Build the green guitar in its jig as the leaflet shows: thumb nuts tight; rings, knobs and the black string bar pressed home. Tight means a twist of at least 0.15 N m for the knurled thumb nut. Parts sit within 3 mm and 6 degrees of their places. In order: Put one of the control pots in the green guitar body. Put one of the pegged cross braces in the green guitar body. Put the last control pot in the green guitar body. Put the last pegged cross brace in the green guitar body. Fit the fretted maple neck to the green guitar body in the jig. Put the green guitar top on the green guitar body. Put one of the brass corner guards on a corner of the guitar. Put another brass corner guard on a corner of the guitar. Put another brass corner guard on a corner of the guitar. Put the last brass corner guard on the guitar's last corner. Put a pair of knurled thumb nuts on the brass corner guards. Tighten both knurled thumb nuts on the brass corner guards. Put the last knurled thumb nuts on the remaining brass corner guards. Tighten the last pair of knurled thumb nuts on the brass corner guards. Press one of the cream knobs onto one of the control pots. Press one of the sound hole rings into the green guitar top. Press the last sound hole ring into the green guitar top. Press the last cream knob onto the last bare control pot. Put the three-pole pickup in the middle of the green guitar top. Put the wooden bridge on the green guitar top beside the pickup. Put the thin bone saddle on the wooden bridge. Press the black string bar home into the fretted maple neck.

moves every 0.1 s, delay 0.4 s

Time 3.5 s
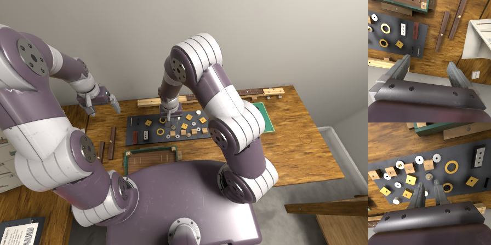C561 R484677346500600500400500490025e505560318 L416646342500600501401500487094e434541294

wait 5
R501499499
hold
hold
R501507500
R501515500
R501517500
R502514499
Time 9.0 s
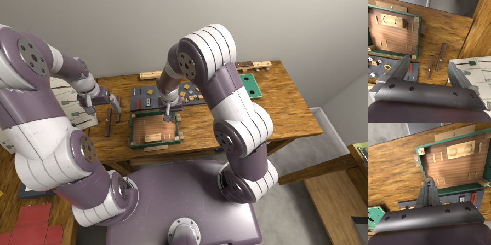C562 R484665346500600500400500490004e508553312 L416646342500600501401500487094e433541294

hold
hold
R498499497 L499499496
R493500494 L494501493
R482501488 L485504486
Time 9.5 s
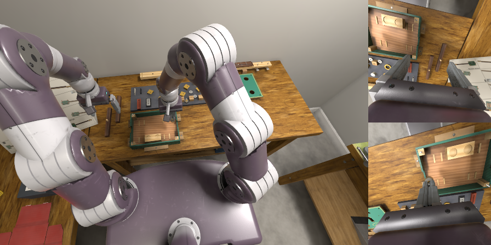C561 R484665346500600500401500490005e508552313 L416646342500600501401500487094e433541295

R470502483500499500500 L476507478
R460503477500498500500 L467509471
R455504475 L463510467499500500500
R457504475500499501500 L464510469
R463503478 L470509473
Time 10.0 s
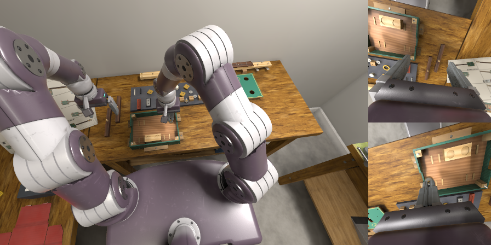C561 R480665344500600500401500490005e506553312 L413647340500600501401500487094e432541294

R473504483499499501500 L478506479
R482506488 L484504484
R490510493 L491502491
R496515496 L496500495
R499513499
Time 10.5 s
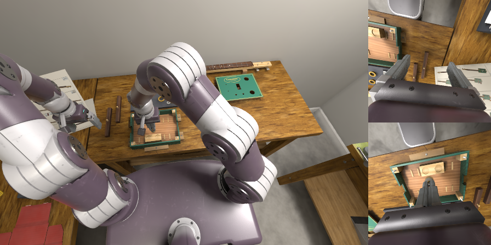C561 R459668333501600501401501488005e494557306 L395652325501600501401501487094e423542290

R501508499
L501499499
hold
hold
hold
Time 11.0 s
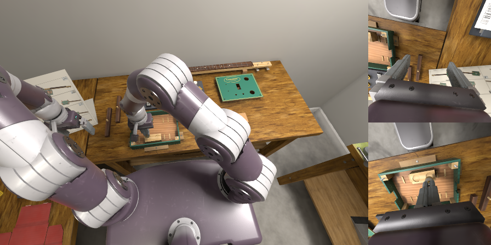C561 R453673330501600500401501487005e489563305 L390653321500600500401500487094e420543288

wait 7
L502498498
hold
hold
hold
hold
hold
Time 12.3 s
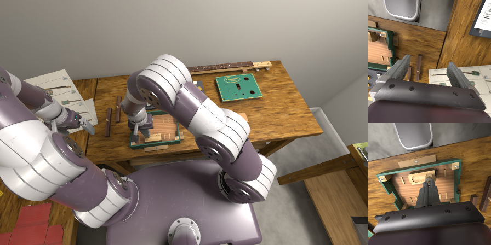C561 R453674330501600500401501487005e489563306 L390653321500600500401500487094e420543288

hold
R501500499501500499500
R501502499501500495500
R500504499501500492500
R500505499501500491500
R500505499502500494500
R501505499
R502505499
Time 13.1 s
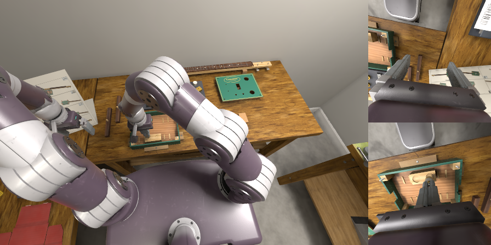C561 R453675330505600501401505487005e488564305 L390653321500600500401500487094e420542288

R502505499
R501505499
R501505498
R501504498
R500502499
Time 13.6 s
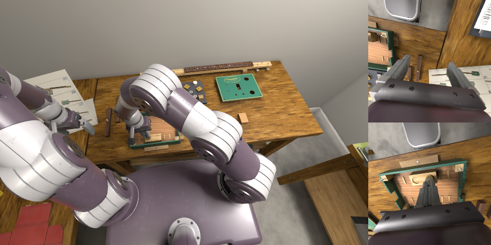C561 R453678330512599502402513487005e484568305 L390653321500600500401500487094e420542288

R500501500
R500500500
hold
R501499500
hold
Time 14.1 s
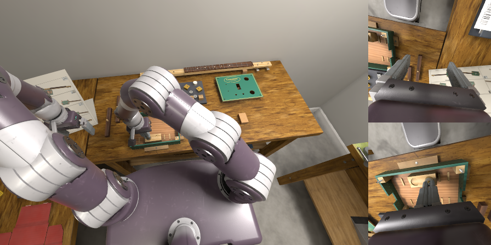C561 R453680329512599502402512487005e483570305 L390653321500600500401500487094e420542288

R501499499500500502500
R501500499499500504500
R502500499499500507500
R503500499499500508500
R503500500499500507500
R502501500499500504500
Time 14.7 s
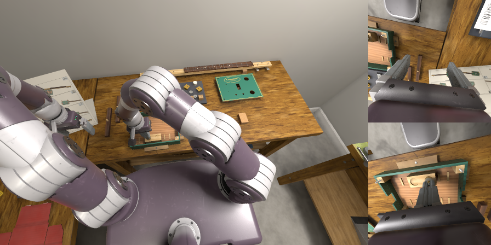C561 R453681330511599502401511487005e483570306 L390653321500600500401500487094e420542288

hold
hold
R501500499500500500515
hold
hold
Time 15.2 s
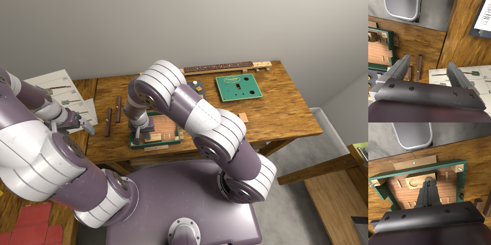C561 R453681330500600500401500487005e486567307 L390653321500600500401500487094e420542288

hold
hold
hold
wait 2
R502490499 L502499499500500500460
R503479499 L502499499500501500460
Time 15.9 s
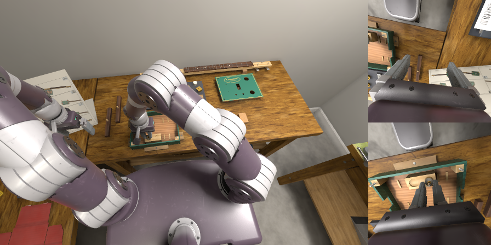C561 R453681330500600500401500487020e486568307 L390653321500600500401500487094e420542288

R508473500 L502499499500501500461
R516475502
R531484505
R545493508 L501499501
R557498510 L503502507
R563499510 L506505516
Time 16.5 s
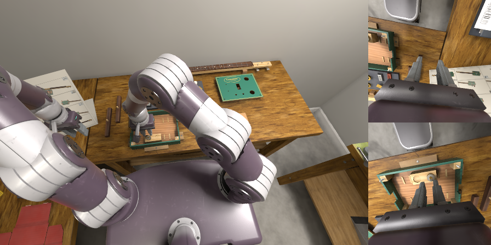C561 R455673330500600500401500487020e490563306 L391653321500600500401500488038e420542288

R564499511 L510511530
R561499510 L513516542
R553500509 L516521552
R543500507 L517523556
R533499505 L518523557
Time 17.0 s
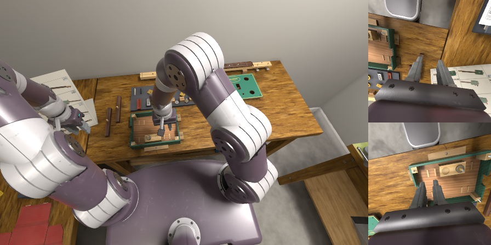C561 R481671335499600500401499487020e503554309 L392655326500600499401500488038e420544291

R524499503 L517521555
R515499502 L516519549
R508500500 L513518541
L510522530
L507528521
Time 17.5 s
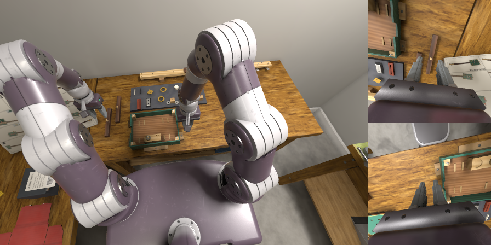C561 R503670339499600500401499487020e517550313 L400666353500600499401500488038e420557309

L504528511
L502522505
L501512501
hold
L501499499
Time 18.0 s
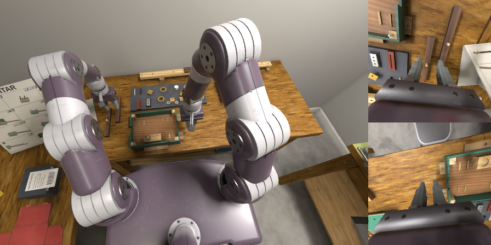C561 R506671339500600500401500487020e519550313 L405679370500600499401500488038e422573322

hold
hold
hold
hold
L501508500
L502516501500499501500
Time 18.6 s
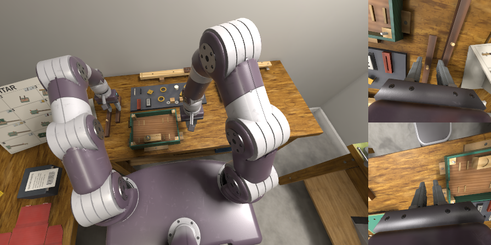C561 R506671339500600500401500487020e519550313 L405683371500600500401500488038e422577325

L502517501
L502513500
L501511499
R501499499 L501509499
L500505499
hold
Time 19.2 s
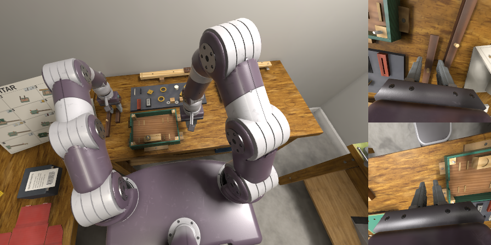C561 R506671339500600500401500487020e519550313 L406689371500600499401500487038e422581326

hold
L501499499
L501499499500500500462
hold
hold
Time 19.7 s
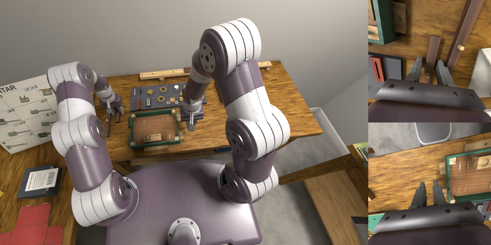C561 R506671339500600500401500487020e519550313 L406693371500600500401500487038e422585327

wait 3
R505499500 L501491499
R511499502 L501481499
R524499506 L501464500
R536500510 L501452499
R544500513 L503454497
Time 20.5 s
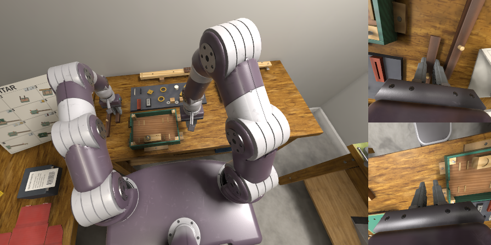C561 R506671339500600500401500487020e519550313 L406693371500600500401500487019e422585327

R544499513500500500500 L507468493
R537499510 L516484485
R528499508 L526494474
R517500504 L537498464
R510499502 L544498456
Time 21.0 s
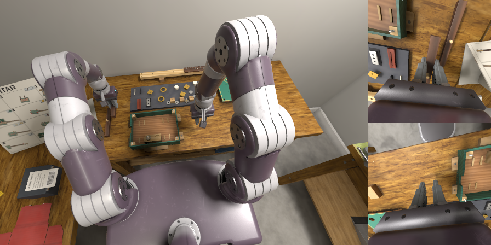C561 R519671343500600500401500487020e527550316 L406676371500600500401500487019e424572323

L547498453
L546498454
L541499459
L534500465
L525501475
